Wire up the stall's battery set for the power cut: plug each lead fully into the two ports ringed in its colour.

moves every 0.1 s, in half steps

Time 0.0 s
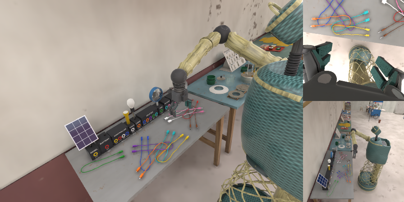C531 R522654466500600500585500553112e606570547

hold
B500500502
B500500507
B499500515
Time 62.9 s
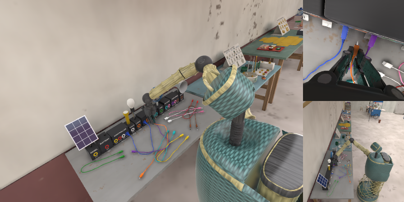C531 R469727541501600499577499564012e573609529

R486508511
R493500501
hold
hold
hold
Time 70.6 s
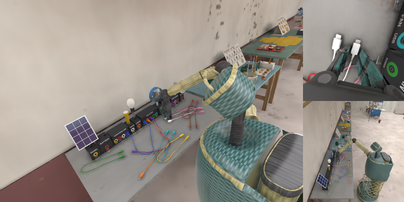C531 R504736564500600500450500587031e611628540

hold
R499500499500500500469
hold
hold
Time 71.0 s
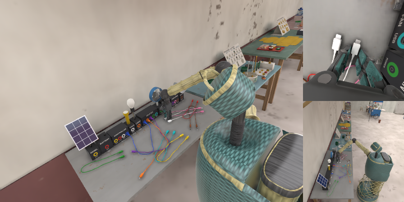C531 R504736564500600500450500587017e611628540

hold
R500496497
R501486499
R500474500
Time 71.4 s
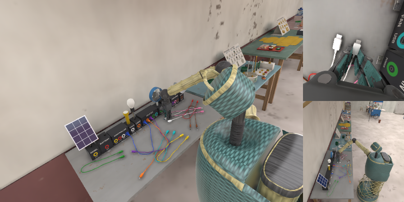C531 R504735563500600500450500587017e612628540

R499462499
R499460499
R500476500
hold
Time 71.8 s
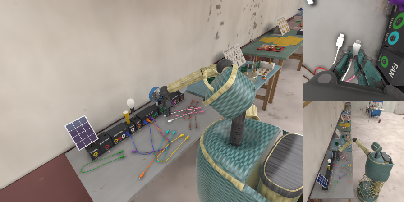C531 R504727563500600500450500587017e613624539

R500500500
R499498499
hold
hold
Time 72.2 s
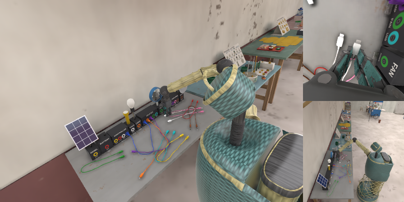C531 R504727563500600500450500587017e613624539

R491484489500504500500e501498499
R483464477500508500500e496486496
R470440459501518499500e486466489
R459424442501528499500
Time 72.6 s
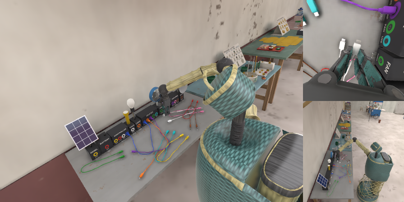C531 R501720559500600500457500590017e612621537

R452426430500534500500
R451436424500538500500e466450480
R453454420500540500500e460456480
R451466415500544500500e453456479
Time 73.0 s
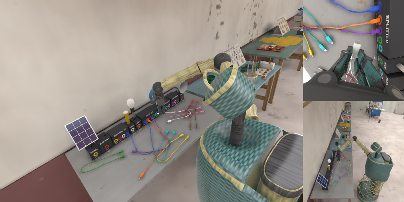C531 R492707545500600501480499598017e603609533

R451482407497546500500e446458478
R449492401499550501500e438458475
R440504399500554500500e423460472
R434514401500554500500e411466468
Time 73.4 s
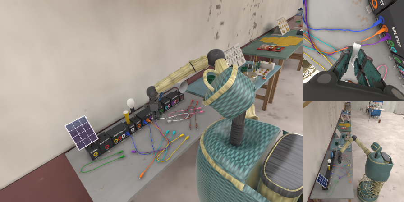C531 R479704521501600500522500597017e589600527

R429524413500552500500e404474467
R423532427499550501500e399484468
R422538451500542503500e405500474
R422544474500536503500e411514479
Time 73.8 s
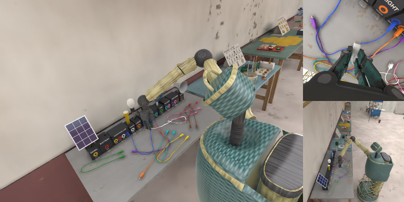C531 R462711505501600500556499583017e567596519

R419550502500534503500e414528485
R415552523500532503500e417540491
R420554541500526500500e426552498
R430548554501518501500e439556502
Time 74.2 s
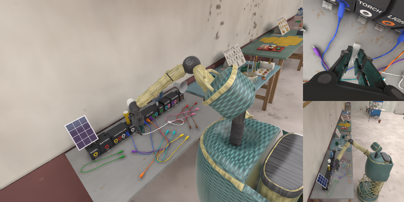C531 R444722508501600499574499567017e548605517

R449536548
R469522534
R486508517501500501500
hold
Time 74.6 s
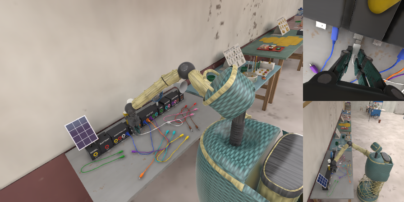C531 R436728515501600500576500565017e541612517

R500498503
hold
hold
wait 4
R500498503
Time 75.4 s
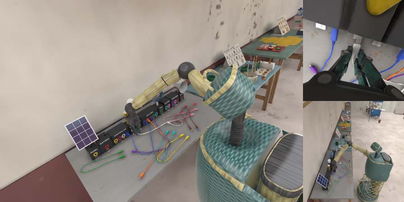C531 R436728516500600500576500565017e541611517

R496498507
R494498509
R493498507
R493498507
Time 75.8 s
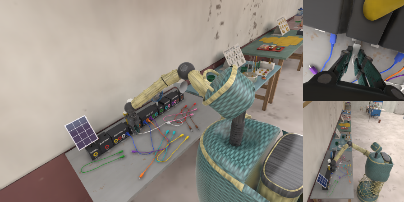C531 R435727517500600500576500565017e541612517

R493498507
R492500509
R492500509
R492500511
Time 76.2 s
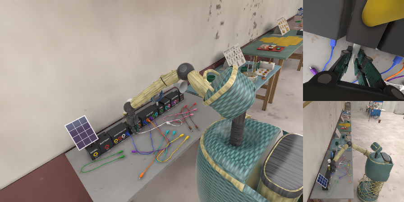C531 R434727518501600500576500565017e540613517

R490500513
R487500516
R486502517
R486500517
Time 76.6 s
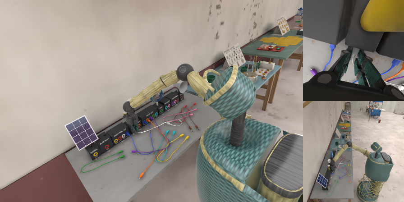C531 R433727520501600499576499565017e539614517

R486500520
R499502501500500500500
R499502501503500503500
hold
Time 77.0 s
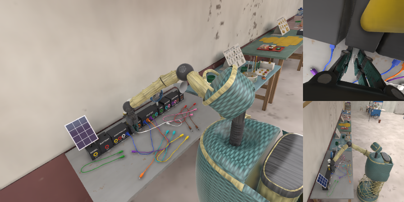C531 R433727520501600499576500565017e539613517

hold
hold
hold
R499500501501500501500
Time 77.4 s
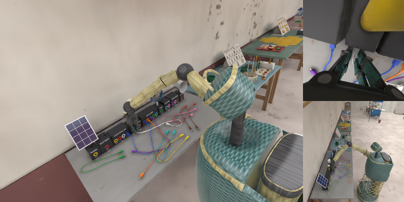C531 R433727520501600499576500565017e539614517

R500500500
hold
R499500501
hold
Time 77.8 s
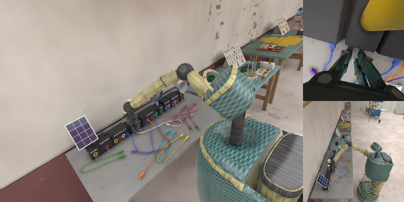C531 R433727520501600500576500565017e539613516

hold
hold
hold
hold
